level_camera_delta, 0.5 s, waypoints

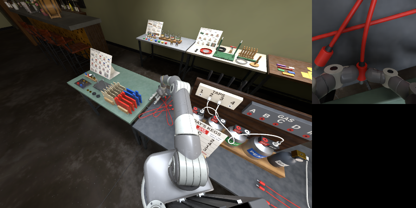R 48 887 820, -13 99 8, -82 -6 -57, 9, tips 0 -20 160, 30 102 174, 0 12 159, -30 129 153. Base. Camera 1669, 0 77 64, 100 0 0

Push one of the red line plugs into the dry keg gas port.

R499463500502501493491t500512492i500504497m500485492r500478518 B500500500
